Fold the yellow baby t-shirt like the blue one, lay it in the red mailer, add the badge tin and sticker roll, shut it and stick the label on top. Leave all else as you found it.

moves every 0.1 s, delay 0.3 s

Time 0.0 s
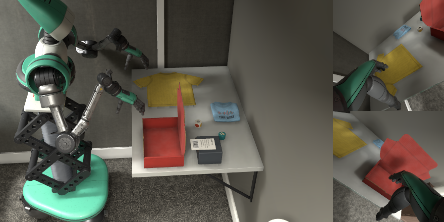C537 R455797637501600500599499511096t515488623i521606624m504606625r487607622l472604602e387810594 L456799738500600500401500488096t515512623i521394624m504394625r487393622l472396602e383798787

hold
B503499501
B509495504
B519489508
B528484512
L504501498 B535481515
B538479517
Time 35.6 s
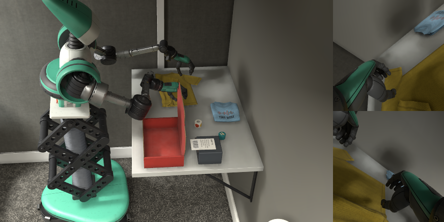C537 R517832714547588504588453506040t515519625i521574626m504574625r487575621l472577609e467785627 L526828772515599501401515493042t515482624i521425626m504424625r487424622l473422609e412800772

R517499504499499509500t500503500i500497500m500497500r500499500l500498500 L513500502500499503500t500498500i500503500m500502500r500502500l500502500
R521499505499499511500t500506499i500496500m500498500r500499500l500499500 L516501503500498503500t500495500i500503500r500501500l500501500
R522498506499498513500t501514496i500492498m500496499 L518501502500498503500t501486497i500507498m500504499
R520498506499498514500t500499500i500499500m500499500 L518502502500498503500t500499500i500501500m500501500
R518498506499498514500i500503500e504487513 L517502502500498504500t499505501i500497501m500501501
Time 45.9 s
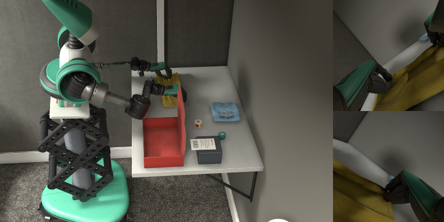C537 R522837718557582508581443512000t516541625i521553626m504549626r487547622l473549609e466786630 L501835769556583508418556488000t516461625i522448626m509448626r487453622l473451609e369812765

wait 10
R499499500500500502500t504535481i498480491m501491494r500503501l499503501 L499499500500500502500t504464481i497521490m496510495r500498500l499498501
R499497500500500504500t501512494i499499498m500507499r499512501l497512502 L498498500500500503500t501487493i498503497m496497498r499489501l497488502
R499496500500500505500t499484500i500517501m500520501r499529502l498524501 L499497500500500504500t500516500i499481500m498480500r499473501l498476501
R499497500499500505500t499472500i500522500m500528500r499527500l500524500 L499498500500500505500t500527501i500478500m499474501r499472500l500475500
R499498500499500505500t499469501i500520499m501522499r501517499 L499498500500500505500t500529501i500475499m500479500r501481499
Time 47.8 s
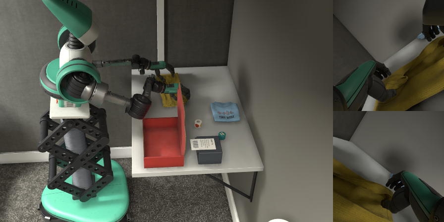C537 R521835718549587507586450512046t515515624i521576626m504577625r487577622l471577611e466785629 L500834769549587507414550488048t515485625i521422626m504423625r487422622l471423611e370810768

R501497500499500509500e504492500 L501497500499500509500
R502497500499500511500 L502498500499500511500
R503497500499500511500 L503497500499500511500
R503498500498500511500 L503497501498500511500
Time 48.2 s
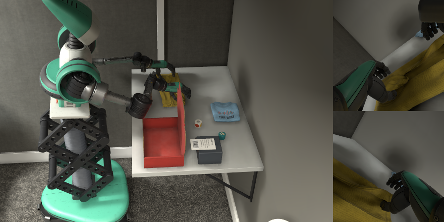C537 R521834718542591506590458513050t515514624i521579625m504579625r487580621l472582609e467784629 L500833769542591506410542487050t515486624i521421625m504421625r487420621l473418609e373809771

R502498501498500511500 L502498500498500511500
R502498501498500511500 L503497501498500511500
R503498500499500511500 L503497500499500511500
R504498499499500511500 L504497501499500511500
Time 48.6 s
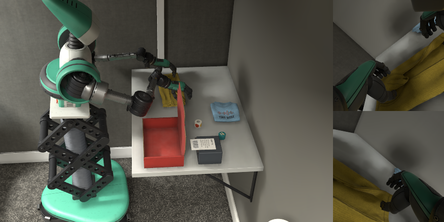C537 R522834718527596504595473514050t515514625i521579625m504579625r487580621l472582609e468781629 L500832769527596504405528486050t515486624i521421625m504421625r487420621l472418609e380806775

R504498500498500511500 L504498500499500511500
R504498501498500511500 L505498501499500511500
R504499501499500510500 L504498500498500510500
R503499500499500506500 L503498500499500507500
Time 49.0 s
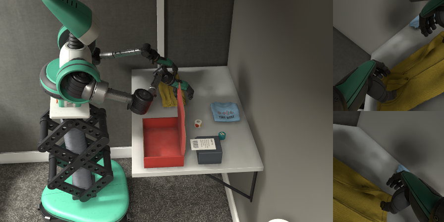C537 R522833718512599502598488514050t515514625i521579625m504579625r487580621l472582609e469780631 L501832769512599502402512486050t515486624i521421625m504421625r487420621l472418609e388804777

hold
hold
hold
R500499500500500501500 L500499498499500501500
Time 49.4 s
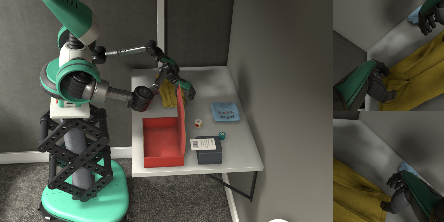C537 R523833719500600500599500514050t515514625i521579625m504579625r487580621l472582609e469778634 L502831769500600501401500486050t515486624i521421625m504421625r487420621l472418609e396802777

R500500501500501503500 L501500495499500502500
R500500502500501505500 L502500493499500504500
R500500502499500506500 L502500492500501505500
R500499501499500507500 L502500491499501507500
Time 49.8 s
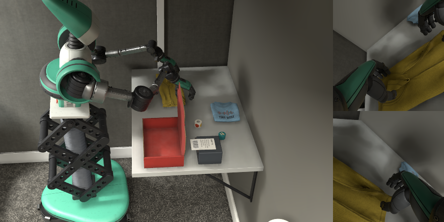C537 R523833719498600500599502514050t515514625i521579625m504579625r487580621l472582609e469778635 L502831768498600500401498486050t515486624i521421625m504421625r487420621l472418609e397802777

R499499502499500507500 L501501491499500508500
R497500501499500506500 L499501493499500506500
R494500500499500505500 L496502496499500504500
R490500499e501498497 L491503497
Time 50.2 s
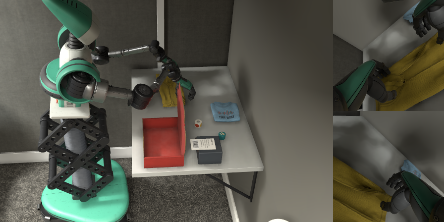C537 R523833719490600499599510514050t515514625i521579625m504579625r487580621l472582609e469777637 L503831765491600499401490486050t515486624i521421625m504421625r487420621l472418609e401802776

R488501499 L487502497500500501500
R487500498 L485501498
R487501498 L485501499
R488500497 L485500499
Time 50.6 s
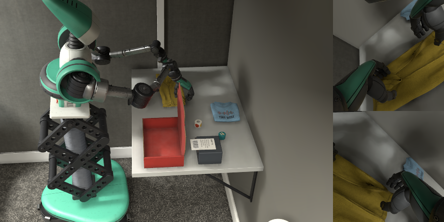C537 R519833720485599498598515514050t515514625i521579625m504579625r487580621l472582609e469776638 L499833763485599498402485486050t515486624i521421625m504421625r487420621l472418609e402802775

R488501497 L486500499
R488500497 L486500499e488498507
R488500498 L486500499
R488499498 L486500499
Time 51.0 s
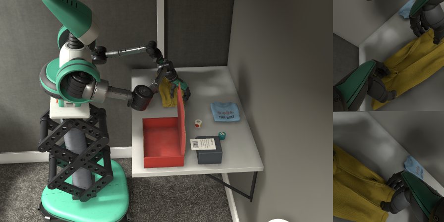C537 R514834718485599498598515514050t515514625i521579625m504579625r487580621l472582609e469778635 L493833763485599498402485486050t515486624i521421625m504421625r487420621l472418609e396802777

R489499498 L486499500
R489500498 L485500500
R489500498 L485500500
R489500498 L486500500
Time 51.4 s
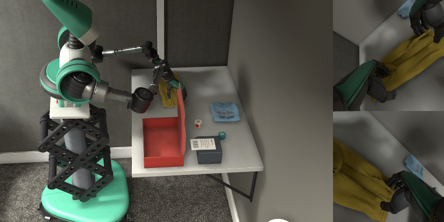C537 R509834718485599498598515514050t515514625i521579625m504579625r487580621l472582609e469779632 L488833762485599498402485486050t515486624i521421625m504421625r487420621l472418609e391801779

R490500498 L486500500
R491500498 L487500500
R492499497 L487499500
R493497497e502497496 L489497500
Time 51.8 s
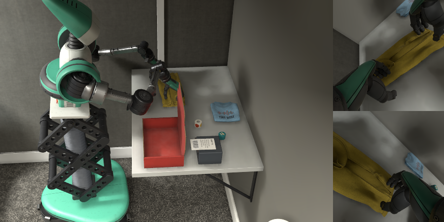C537 R505834717485599498598515514050t515514625i521579625m504579625r487580621l472582609e469780631 L483833763485599498402485486050t515486624i521421625m504421625r487420621l472418609e386801781

R493494498 L489495500
R494491499 L491493500
R495490498 L492491500
R496490498 L494492500
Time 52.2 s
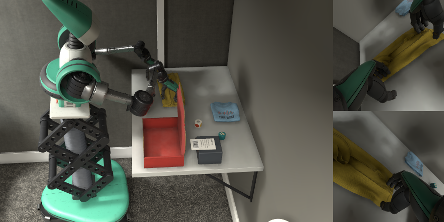C537 R502833716485599498598515514050t515514625i521579625m504579625r487580621l472582609e469781629 L478832762485599498402485486050t515486624i521421625m504421625r487420621l472418609e381800782

R497491498 L495492500
R498493499 L496494500
R499495499 L497495500
R499497500 L499497500
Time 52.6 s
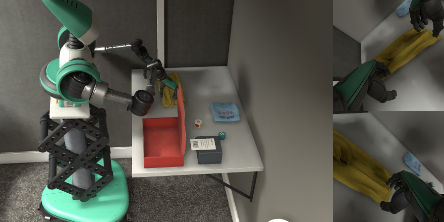C537 R500829715485599498598515514050t515514625i521579625m504579625r487580621l472582609e470779628 L474829762485599498402485486050t515486624i521421625m504421625r487420621l472418609e378798784

hold
R500499500
hold
hold
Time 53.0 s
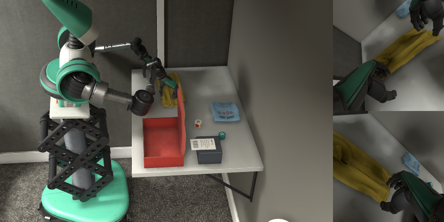C537 R500828715485599498598516514050t515514625i521579625m504579625r487580621l472582609e470779628 L474828762485599498402485486050t515486624i521421625m504421625r487420621l472418609e378798784

hold
R500497500 L500497500
R500490500e491504502 L500490500e499491500
R500481500e484503504 L500482500e499482499
R499474500e481497505 L500474500500500499500e499475499
R498472500500500499500e483493506 L499471500e500475500
R499475500e485490505 L499474500e500476500
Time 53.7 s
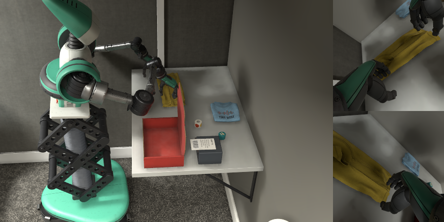C537 R500826715485599498598516514050t515514625i521579625m504579625r487580621l472582609e469779628 L474826762485599498402485486050t515486624i521421625m504421625r487420621l472418609e378797784

R500478500e486488505 L500478500e500477499
R500479500e487487505 L500480500e499478498
R500479500e487487506 L500479500e500478498
R499480500e487487506 L499480500e500478498
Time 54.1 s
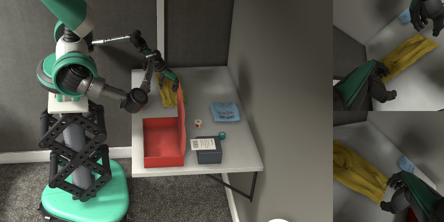C537 R500815715485599498598515514050t515514625i521579625m504579625r487580621l472582609e462777630 L474815763486599498402486486050t515486624i521421625m504421625r487420621l472418609e378786784

R499481501e485489507 L500481499e500478498
R500485500500500501500e484490507 L500485499500500501500e499479498
R500493500e484496508 L500492500e499485498
R500499500e489502505
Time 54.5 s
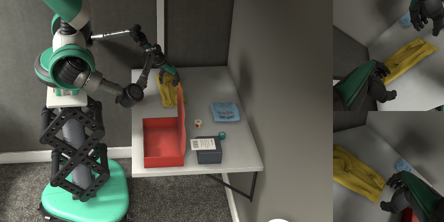C537 R500805715485599498598515514050t515514625i521579625m504579625r487580621l472582609e455770633 L474805763486599498402486486050t515486624i521421625m504421625r487420621l472418609e378775783

hold
hold
hold
R498498495500500499500
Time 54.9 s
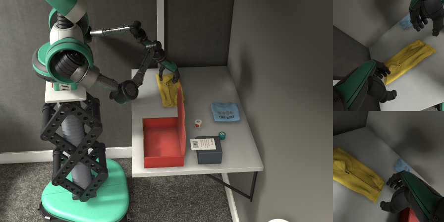C537 R500803715484599498598516514050t515514625i521579625m504579625r487580621l472582609e451769635 L474802763485599498402485486050t515486624i521421625m504421625r487420621l472418609e378771782

R496498489
R494498482500500498500
R492497477501501498500
R491497471501501498500
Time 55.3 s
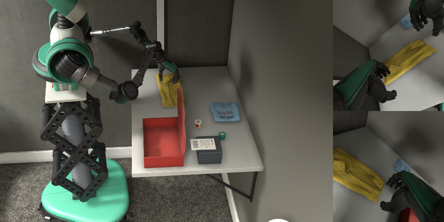C537 R499803714485599498598515514050t515514625i521579625m504579625r487580621l472582609e451771633 L474803763485599498402485486050t515486624i521421625m504421625r487420621l472418609e378771782

R489498466500501498500
R488498460500500497500
R487498455500501496500
R488498452500501496500
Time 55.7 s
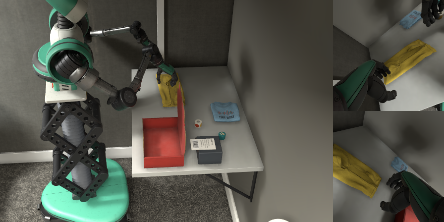C537 R496802704488599499598512513050t515514625i521579625m504579625r487580621l472582609e448775622 L474803763485599498402485486050t515486624i521421625m504421625r487420621l472418609e378771782

R488498452500501496500e486501451
R489498451500501497500e484497449
R489499451500501497500e481494449 L500500500
R490500451500501497500e478490449
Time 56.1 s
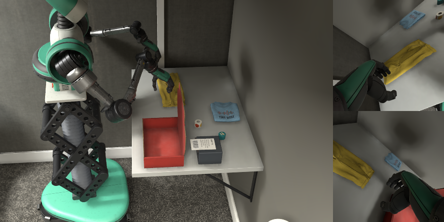C537 R492801685494600499599506512050t515514625i521579625m504579625r487580621l472582609e443778603 L474802763485599498402485486050t515486624i521421625m504421625r487420621l472418609e378771782

R491500451500500497500
R493501450
R495502450500500500500
R496503450
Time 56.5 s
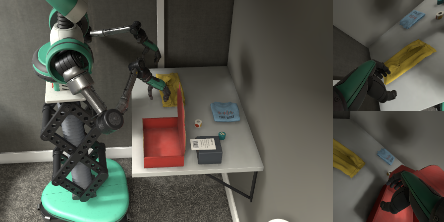C537 R488801665500600500599500510050t515514625i521579625m504579625r487580621l472582609e434774582 L474803763485599498402485486050t515486624i521421625m504421625r487420621l472418609e377771782

R496503449
R496504448
R496503448500501500500
R496503449
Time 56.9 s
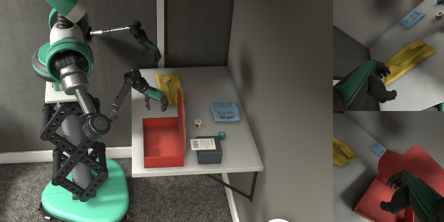C537 R485802645501600500599499511050t515514625i521579625m504579625r487580621l472582609e424760562 L474803763485599498402485486050t515486624i521421625m504421625r487420621l472418609e377771782

R496502449
R495501450e497402495
R494500450e495414506
R493499449
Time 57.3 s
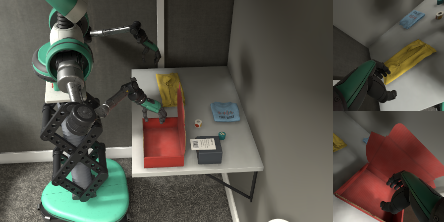C537 R484803627501600501599499510050t515514625i521579625m504579625r487580621l472582609e417738550 L474803762485599498402485486050t515486624i521421625m504421625r487420621l472418609e377771782

R491499449
R490499450
R489499453
R489500457
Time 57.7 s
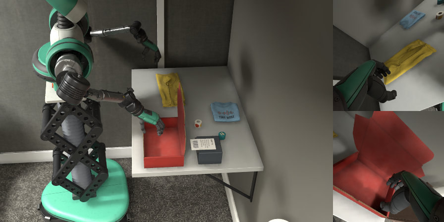C537 R481803604501600501599499511050t515514625i521579625m504579625r487580621l472582609e413699552 L474803763485599498402485486050t515486624i521421625m504421625r487420621l472418609e377771782

R490500462
R492500468
R493500474
R494500480
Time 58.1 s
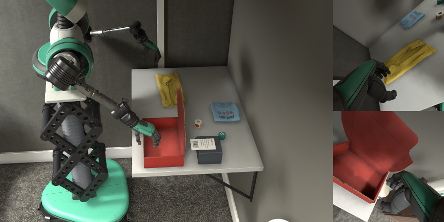C537 R478803588501600501599499511050t515514625i521579625m504579625r487580621l472582609e407692553 L474803763485599498402485486050t515486624i521421625m504421625r487420621l472418609e377771782

R496500486
R498500492
hold
hold
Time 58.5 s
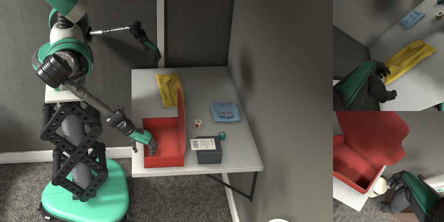C537 R475803576501600500599499511050t515514625i521579625m504579625r487580621l472582609e401690553 L474803763485599498402485486050t515486624i521421625m504421625r487420621l472418609e377771782

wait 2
B501499500
B504492500
B511479500
B519464500
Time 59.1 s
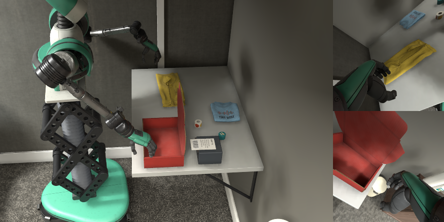C537 R474803574501600500599499511050t515514625i521579625m504579625r487580621l472582609e400690553 L474803763485599498402485486050t515486624i521421625m504421625r487420621l472418609e378771782

B524455500
B526452500
B523457500
B517468500
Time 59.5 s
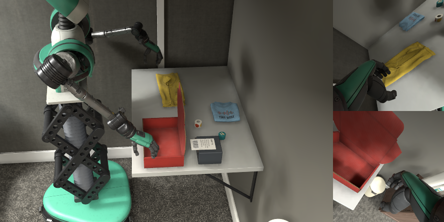C537 R478802569501600499599499511050t515514625i521579625m504579625r487580621l472582609e405690547 L478803758486599497402485486050t515486624i521421625m504421625r487420621l472418609e383771776

B508484500
hold
hold
R498497503
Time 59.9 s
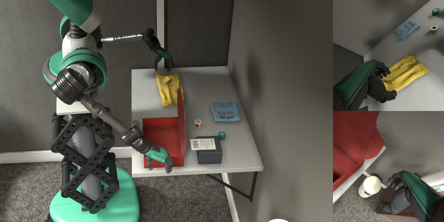C537 R493805551500600501599500511050t515514625i521579625m504579625r487580621l472582609e418690532 L493802739484599499402484486050t515486624i521421625m504421625r487420621l472418609e396771761

hold
hold
hold
hold
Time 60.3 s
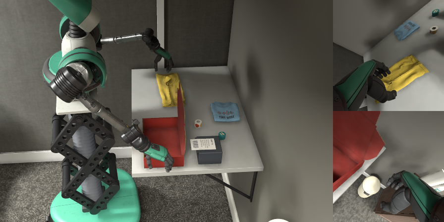C537 R492803552501600500599499511050t515514625i521579625m504579625r487580621l472582609e419690531 L492803741485599498402485486050t515486624i521421625m504421625r487420621l472418609e396771760

hold
hold
hold
L501500501500498500500t500496500i500504500m500504500r500504500l500505500
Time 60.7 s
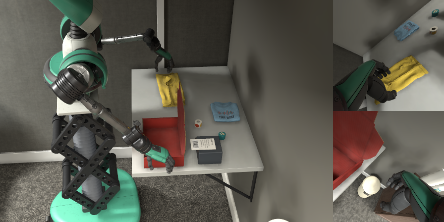C537 R493804551500600500599499511050t515514625i521579625m504579625r487580621l472582609e419690531 L493803739485599498402485486050t515486624i521421625m504421625r487420621l472418609e396771760

L501500504500496500500t500495500i500502500m500501500r500505500
L501501507501494499500t501482497i500509499m500505499
L501501510501492499500t500499500i500501500m500501500
L502502512501490499500t501489498i500507499m500505499
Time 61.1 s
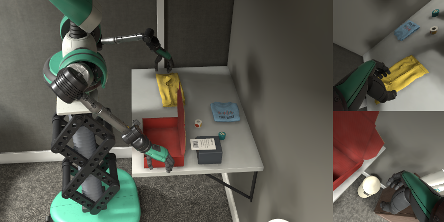C537 R493803551501600500599499511050t515514625i521579625m504579625r487580621l472582609e419690531 L493803740485599498402485485046t515484624i521423625m504423625r488422621l472421609e396771760

L502502514501488499500t500507501i500498501m500501501
L503503516501486498500
L503503517501484498500
L503505517501483498500i500499500
